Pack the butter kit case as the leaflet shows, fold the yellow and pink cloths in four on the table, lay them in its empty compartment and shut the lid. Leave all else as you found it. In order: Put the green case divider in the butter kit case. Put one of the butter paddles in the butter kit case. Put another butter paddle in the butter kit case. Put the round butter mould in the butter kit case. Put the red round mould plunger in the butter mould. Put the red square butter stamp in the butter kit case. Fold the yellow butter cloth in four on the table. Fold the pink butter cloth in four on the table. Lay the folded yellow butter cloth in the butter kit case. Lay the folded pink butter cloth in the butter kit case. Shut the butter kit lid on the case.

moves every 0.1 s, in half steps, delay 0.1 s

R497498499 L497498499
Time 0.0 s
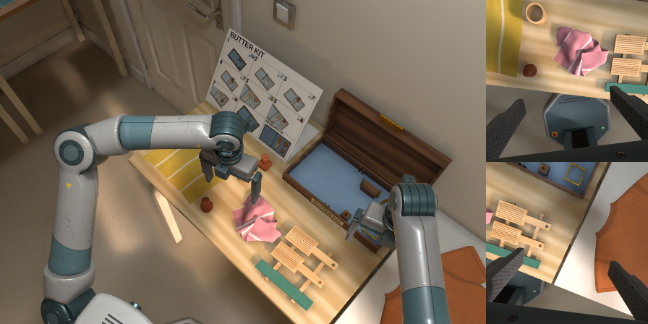C559 R575741332500600500588500452128e567697251 L487743376500600500588500452128e403691376

E501510
E502536
E504569
E506597
E507607
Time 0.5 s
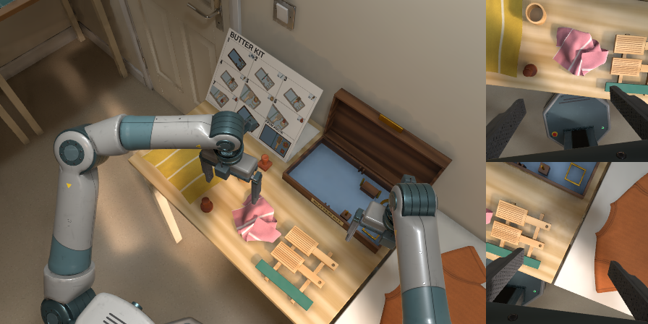C559 R575741332500600500588500452128e567697251 L487743376500600500588500452128e403691376

E506595
E504565
hold
hold
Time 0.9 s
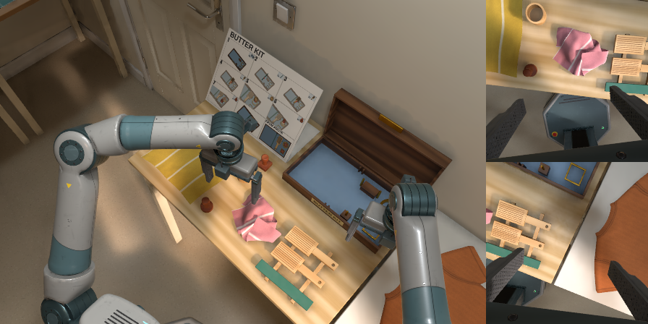C559 R575741332500600500588500452128e567697251 L487743376500600500588500452128e403691376

hold
hold
hold
hold
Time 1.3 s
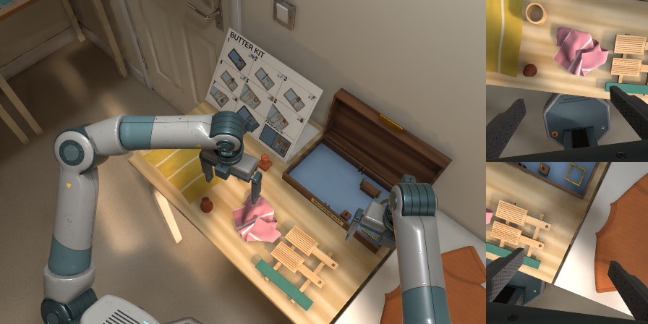C559 R575741332500600500588500452128e567697251 L487743376500600500588500452128e403691376

hold
B506505492
B516514477
B529524459
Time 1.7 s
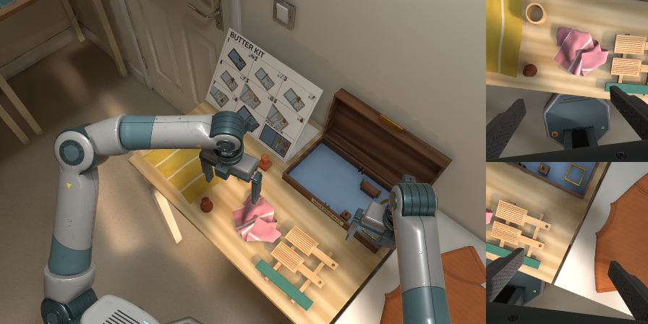C559 R576741331500600500587500451128e566697251 L488743376500600500587500451128e405691380

B539531447
B545536440
B545536439
B541532444
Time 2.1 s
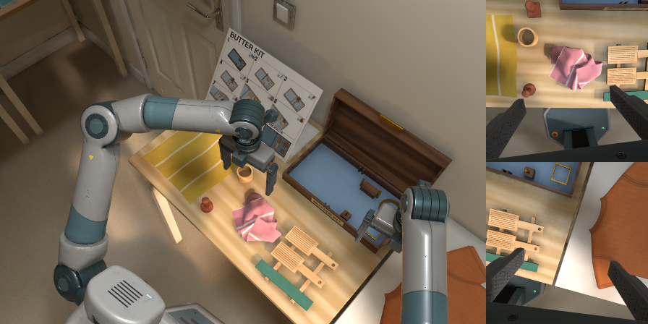C559 R582741329500600500578500438128e560697250 L502744387500600500579500438128e422691403

B532525456
B519516472
hold
hold
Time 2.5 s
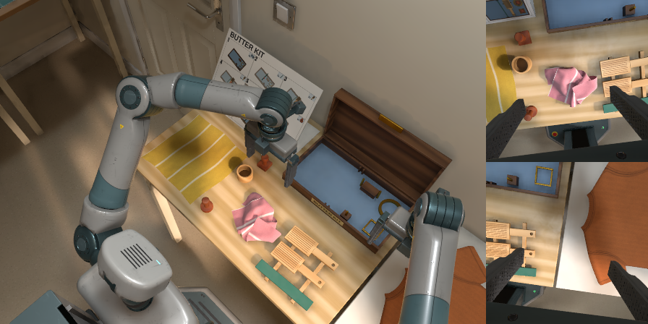C559 R587741326499600500571500430128e556697249 L513744392500600500571500430128e432691414

hold
hold
hold
hold
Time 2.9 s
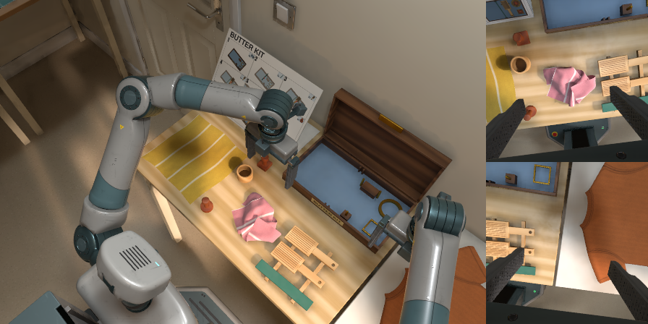C559 R586741325500600500571500430128e556697249 L513743391500600500571500430128e432691414

hold
hold
hold
hold
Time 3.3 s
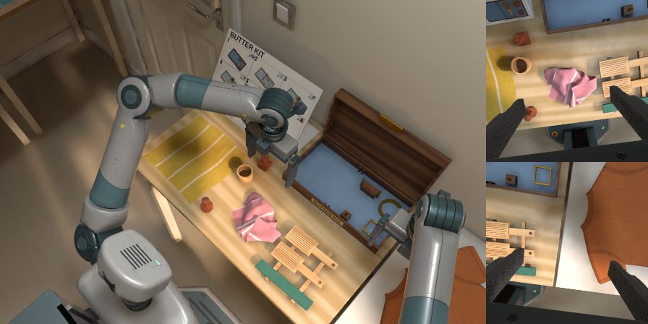C559 R586741325500600500571500430128e556697249 L513743391500600500571500430128e432691414

hold
R484504499507500507500e516522487 L499510487500488500460
R470514499516500516500e531546469 L500522469500476500460
R450526496527500527500e548582441 L503542443500458500460
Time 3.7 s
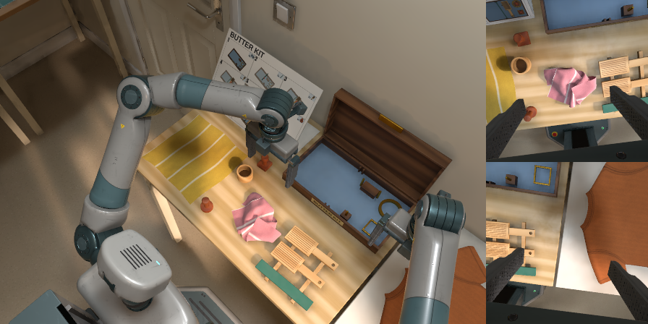C559 R585741326498600502571503430128e558700247 L513744391500600500574500432102e432691413

R439534493537500537500e549598422 L507556425500444500462
R429538492541500541500 L508570409500430500500
R429534492542500542500 L510576402500422500500
R438528494535500535500 L508580398499418499500e530472433
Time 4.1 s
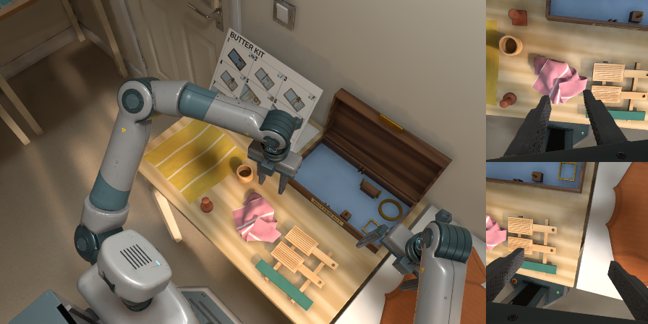C559 R576747324479595521568530433128e565716233 L515754378499600500591501460050e436687406

R452518497527500527500 L507582397499418499500
R470510499516500516500 L507582397500418497500
L507582397499418499500
L510582397499418499500e545482398
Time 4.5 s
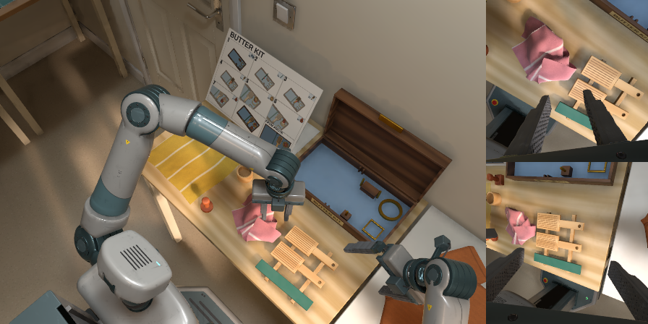C559 R569751324465587535562549439128e567724226 L517768361500600501600500506050e441682393

L510582397499416499500e547486388
L510584397501416499500e549492383
L510586400501420499500e558510408
L507594414499432499500e565528443
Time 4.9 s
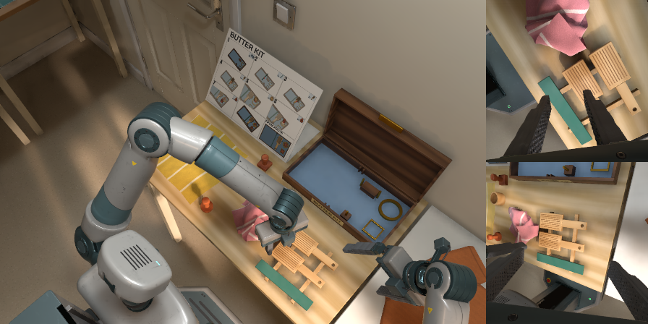C559 R569751324465587535562550439128e567724226 L519782344499600501585500552050e450681374

L506596432499446499500e564536465
L501586459499466499500e555538487
L500566480e542536506
L497538492e527526516
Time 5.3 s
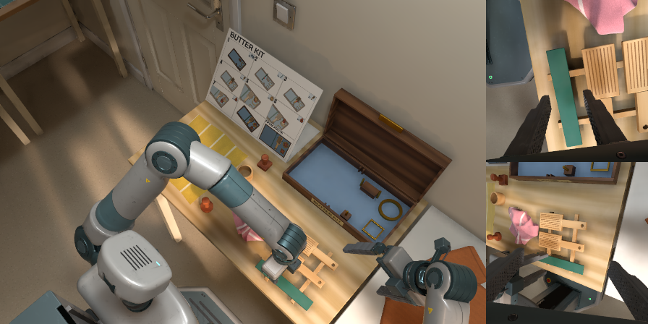C559 R569751324465587535562550439128e567724226 L521798333499600501566500575050e459686370

L497518497
L499504499499500499500
hold
L497498500
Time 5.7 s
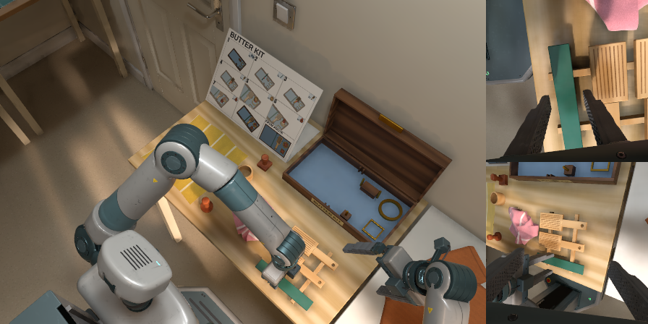C559 R569751324465587535562550439128e567724226 L520801332500600500566500576050e460688372

hold
hold
hold
R494496500 L496496501
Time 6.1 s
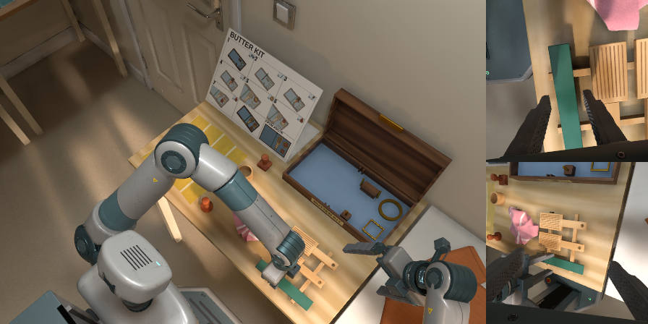C559 R569751324465587535562550439128e567724226 L520801332500600500566500576050e460688372

hold
L494496500
hold
hold
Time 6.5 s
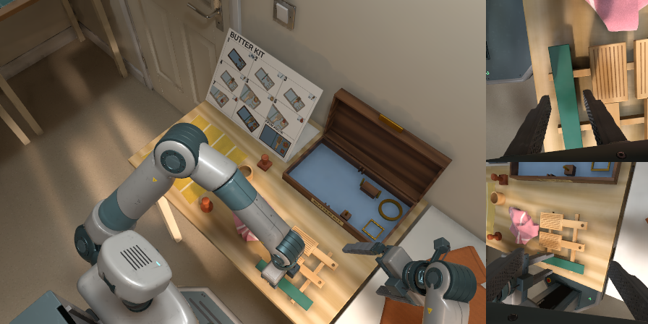C559 R568751324465587535562550439128e567724226 L520801332500600500566500575050e460688372

hold
L499514499
L499530499e523522506
L499542499e533532518
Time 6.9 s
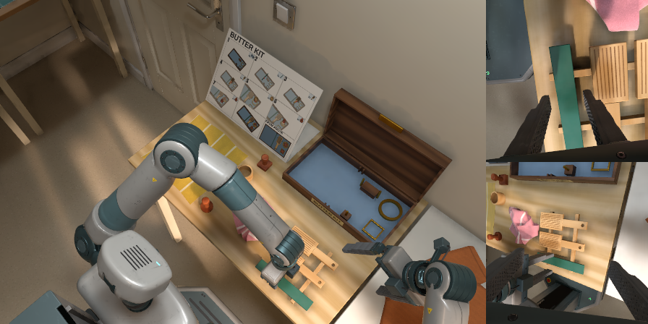C559 R568751324465587535562550439128e567724226 L520802332500600500566500576050e461688372

L499540499e533536527
R496498501 L499526499e523528523
hold
hold
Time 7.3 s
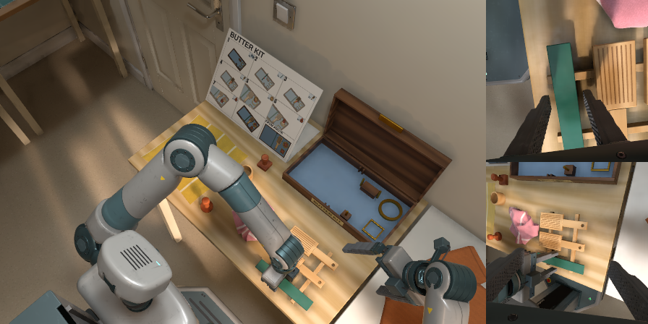C559 R568751324465587535562550439128e567724226 L520808332500600500566500575050e465693375

L497498500
hold
hold
R497498500500500500460 L497498500500500500460
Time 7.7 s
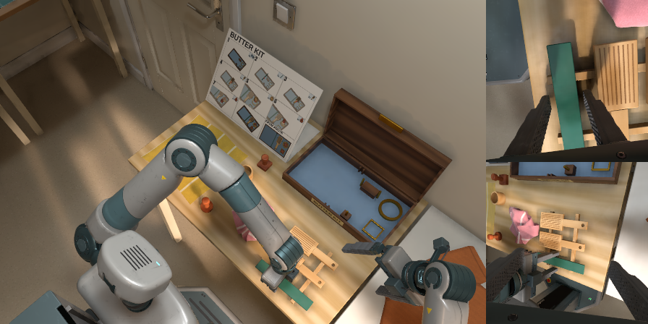C559 R568751324465587535562550439128e567724226 L520808332500600500566500575050e465693376

R497498500500500500460 L497498500500500500460
R497498500500500500460 L497498500500500500460
R497498500500500500460 L497498500500500500490
R497498500500500500460 L497498500500500500490
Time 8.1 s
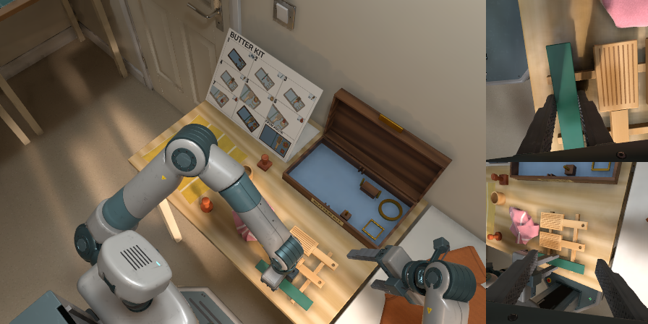C559 R568751324465587535562550439072e567724226 L520808332500600500566500575032e465693376

R497496500500500500473 L497498500500500500490
hold
hold
hold
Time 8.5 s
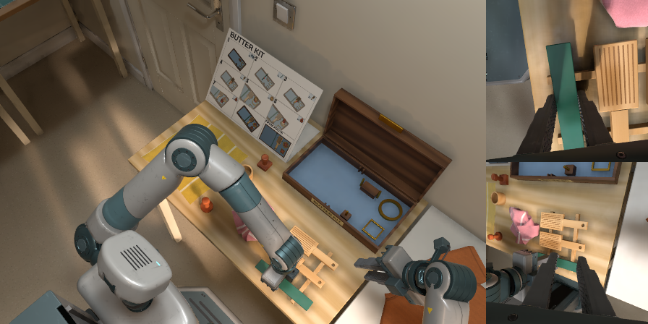C559 R568751324465587535562550439030e567724226 L520808332500600500566500575032e465693376

hold
L497488500
L497468500
L500436503500502497500
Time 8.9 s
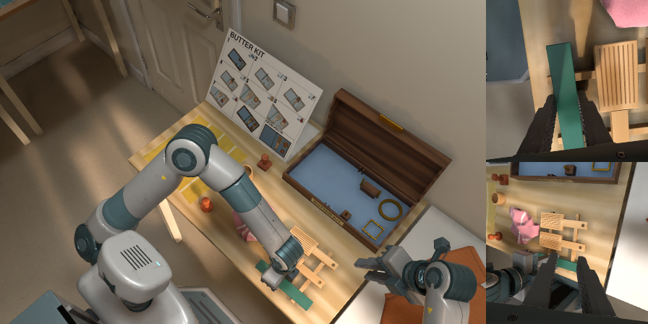C559 R568751324464587535562550439030e567724226 L520808332500600500566500575032e464693376

L501404507500508494500
L509392523499522487500
L517398545500542477500e438472562
L526420565501558467500
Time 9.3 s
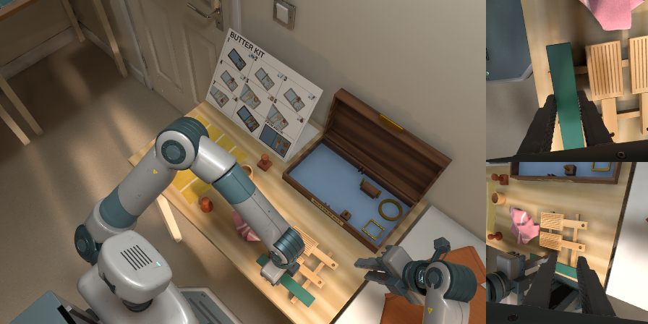C559 R568750324464587535562550439030e567724226 L521793334504600500571497571032e456687382

L530444575501568462500
R490502507501500501500 L531462576501570459500
R479508521503500503500 L531474574501572459500
R462516544506500506500e506498514 L530476572501572459500e446546627
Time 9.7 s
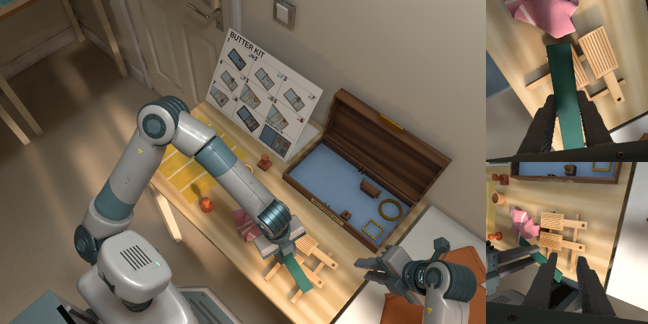C559 R568751324464586535561550439030e567725226 L526784346524597495590479539032e445689400

R444524568508500508500e509496523 L530478572501572459500e446562630
R428530589511500511500e511494531 L528476574500570458500e448578634
R417536603513500513500e516498541 L527478572500570458500e449600636
R411538612516500516500e518498549 L526476571500570458500e453618632
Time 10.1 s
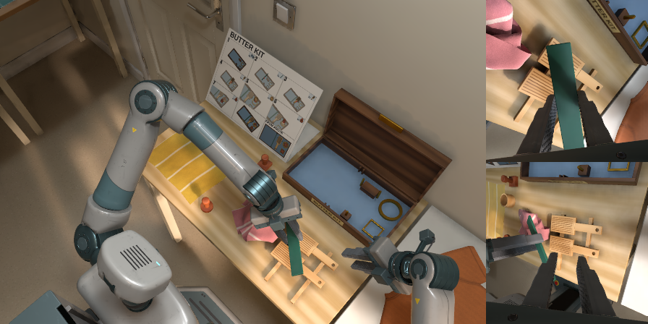C559 R559755336460583539559556442030e568723231 L532780358542589482590457501032e435700422

R408540615516500516500e520498557 L524476569501572459500e459634623
R410538610517500514500e520498559 L523476568501570459500e468638609
R415536602516500513500e520498562 L520478562501564462500
R429530585514500511500e517500557 L516482552501554467500
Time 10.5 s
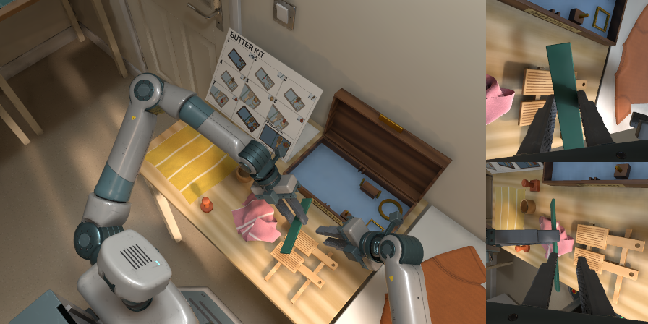C559 R544762354453576545554565446030e571722241 L536776370550578463571438466032e429722441

R446522565510502510500 L511486540500542475500
R463512542507502507500 L507490524500528483500
L501494513
R490500507 L500496503501506496500
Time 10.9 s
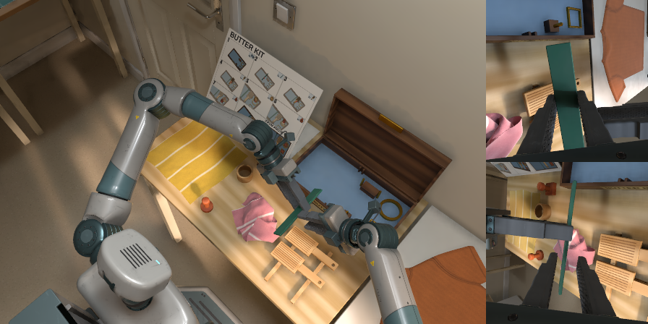C559 R536766365450571549550570449030e573722247 L538774376550571451552429452032e428734447

hold
R497498500 L499498499
hold
R494500503
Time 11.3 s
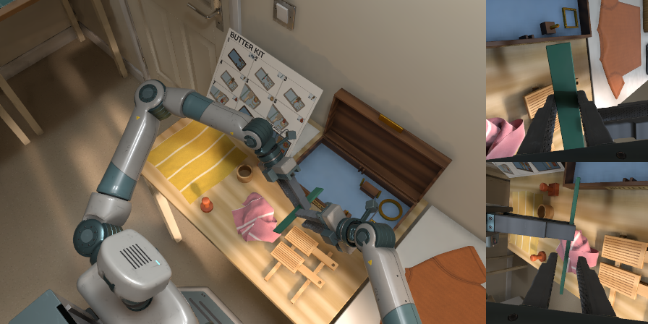C559 R535766365450571550550571450030e573722247 L538774377551571451551429451032e428734447

R486512511501500501500
R476526521
R469536528
R469536528
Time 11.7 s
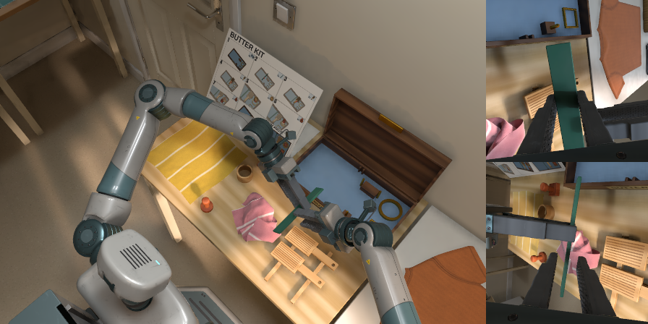C559 R533769367449570550549571450030e574723250 L538774377551571451551429451032e428734447

R479526518
hold
R496502501
hold
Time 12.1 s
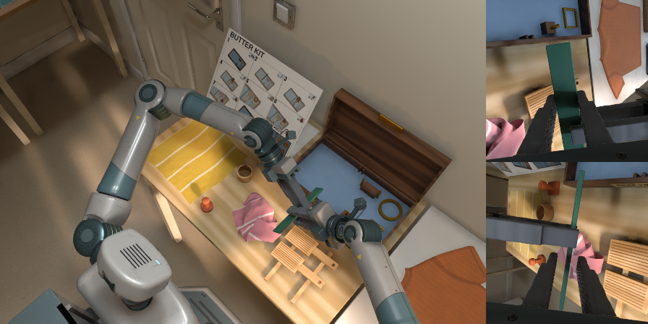C559 R530773370449570550549571450030e574723252 L538774377551571451551429451032e428734447

hold
R497498500500500500470
hold
hold
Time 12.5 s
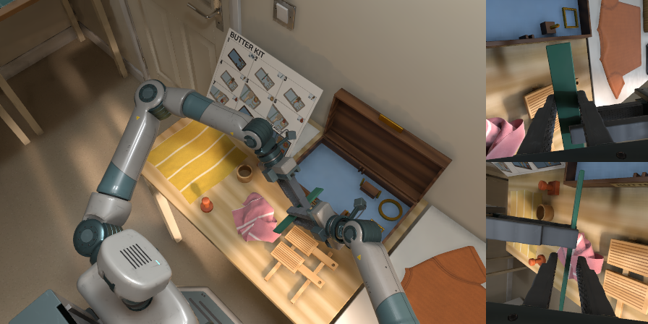C559 R530773370449570550549571450006e574723252 L538774377550571451551429451032e428734447

hold
hold
hold
L497498500500500500528
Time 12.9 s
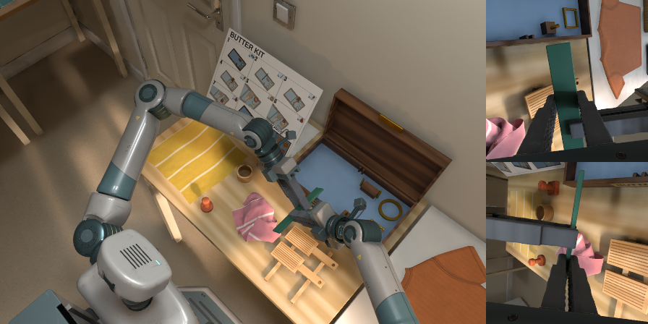C559 R530773370449570550549571450005e574723252 L538774377550571451551429450032e428734446

hold
hold
hold
L493490504
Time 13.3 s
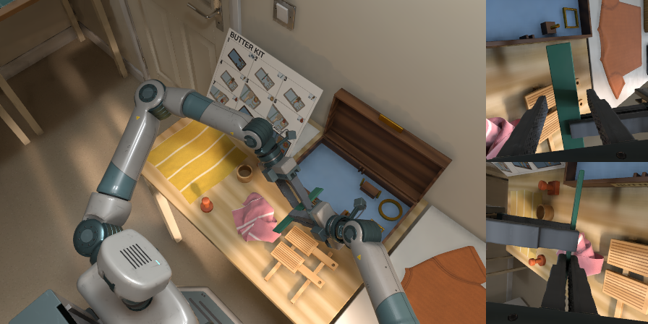C559 R530773370449570550549571450005e574723252 L538774377550571451551430450060e428734446

L483476514
R501494496 L463456531
R507484490e496496493 L441440551501500501500
R523480494497500494500e493488501 L415440568506500506500
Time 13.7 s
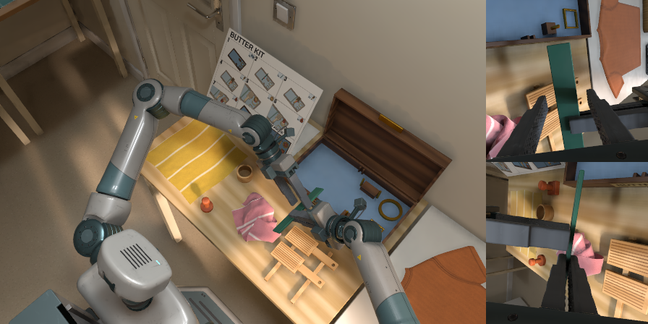C559 R530773370449570550549572450005e574723252 L535770380550571451551430451060e422733448

R541484507490500487500e490474524 L393452579511500511500
R559500528483500480500e489460562 L374472586517502517500
R571516551476500473500 L366484592520502520500
R576528568472502466500 L363490592521502521500e402484507
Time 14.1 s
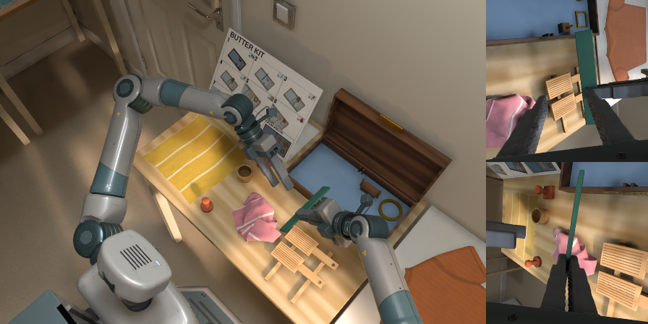C559 R538771372454576546554565447005e572718258 L518763393546577456555436446060e406729450

R581534575469502463500 L363492592520500523500e404486503
R582536576469502460500 L362490591520500523500e405486499
R585534576470502462500 L360490592520500523500e409492497
R585534576470502462500 L362490591523500523500e414496496
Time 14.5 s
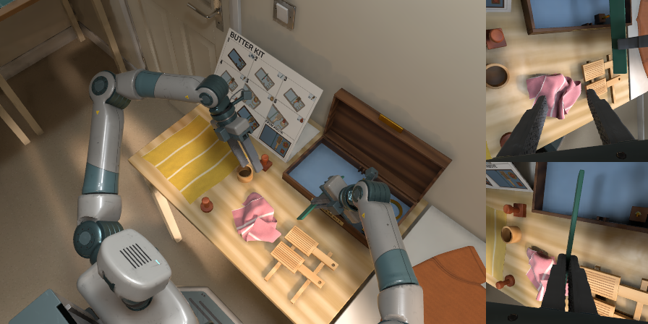C559 R551777384470590531565543437005e567710281 L495761408536586465562449440060e389727450

R585532576470502462500e463502653 L362490591523500523500e419498493
R585534573470502462500e461518653 L362490591523500523500e424502492
R582536571470502462500e461532650 L362488591521500524500e425504490
R569544561476502468500e468544629 L362488591521500524500e429506489
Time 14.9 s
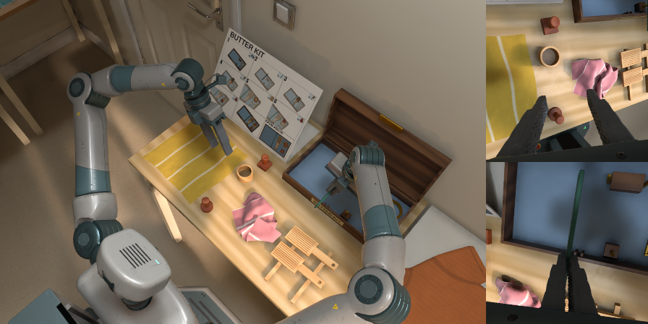C559 R565783397490598515570517431005e560711305 L472760423526593476567464435060e374728449

R550552544483500475500e483550596 L363488592521500524500e432508489
R531554525490500484500e494544559 L363488592523500523500e435512489
R516548510 L363486589523500523500e435506483
R507534501 L367486585523500523500e432492475
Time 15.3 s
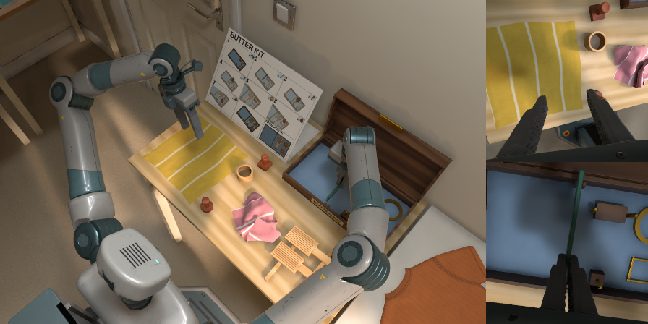C559 R573791405503600504571501430005e558718318 L449758439514598487570480432060e362730447

L377486581520500523500e433478468
L395488568516500518500e443472466
L418490554513500516500e456476470
L445494535510500510500e473482479
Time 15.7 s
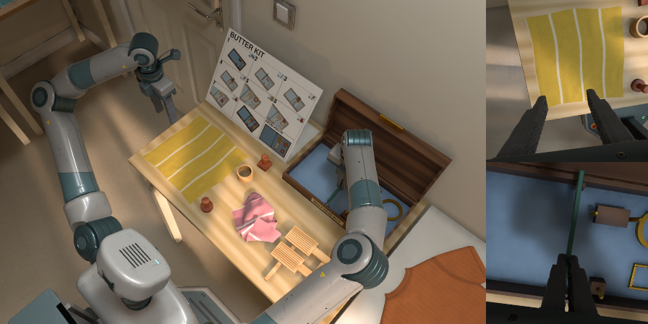C559 R574794405504600504571500430005e558719318 L429756451504600496571495430060e351727441

hold
L489496506
hold
hold
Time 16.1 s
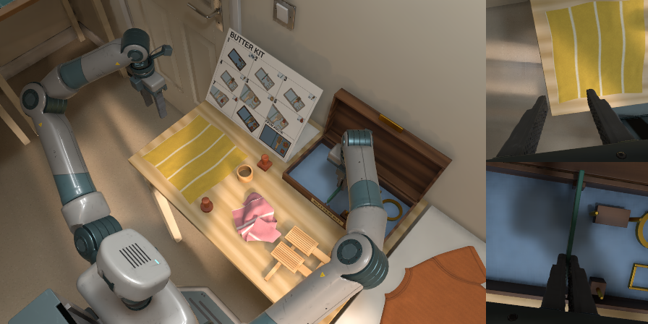C559 R574795405504600504571500430005e558719318 L424756455500600499572499430060e349725439

hold
hold
hold
L501498496
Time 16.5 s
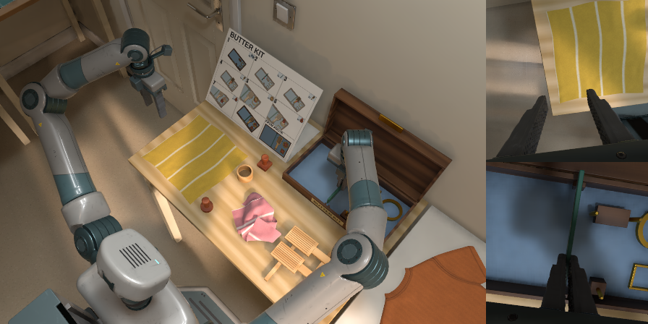C559 R574795405504600504571500430005e558719318 L424756455500600500572500430060e349725439

R501498496 L503498494
hold
L503498494
R501498496
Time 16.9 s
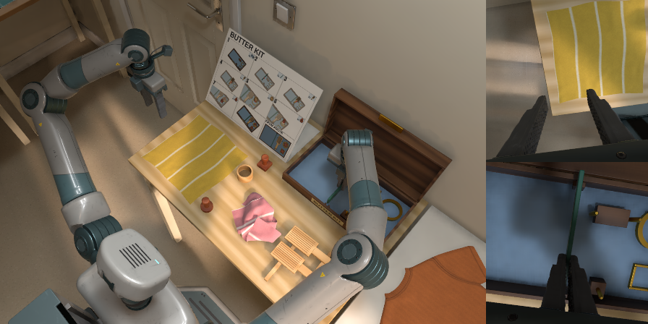C559 R574795405504600504571500430005e559719318 L424756455500600500572500430060e349725439

hold
hold
hold
R499502496
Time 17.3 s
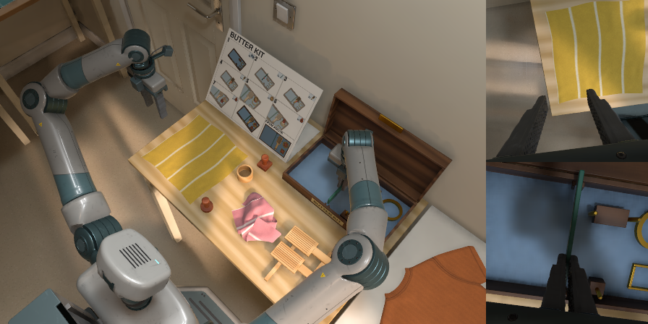C559 R574795405504600504571500430005e559719317 L425756455500600500572500430060e349725439

R499506496
R499510496
R499510496
R497508497
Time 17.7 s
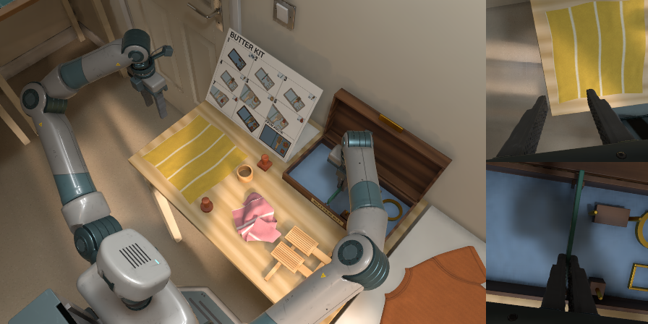C559 R574796404504600504571500430005e559719317 L425756455500600500572500430060e349725439

R497506497
R499506496
R497504494
hold
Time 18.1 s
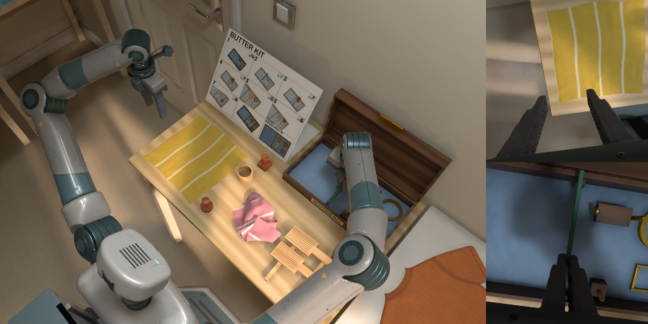C559 R574797404504600504571500430005e559720317 L425756455500600500572500430060e349725439

R499500496499500501500
R500502497497500503500
R501504499494500506500
hold
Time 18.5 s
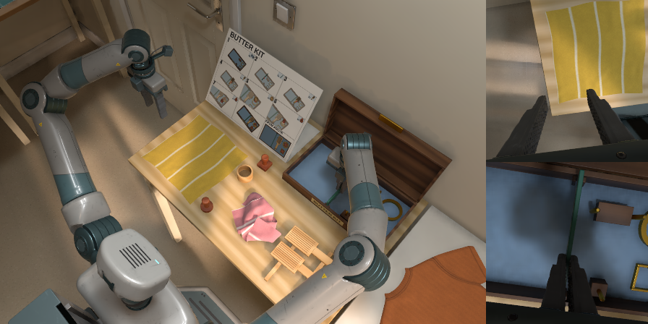C559 R573798404503600503571500430005e559721318 L425756455500600500572500430060e349725439

R500502497496500504500
R500506497
R500510497
R500512497499500501500
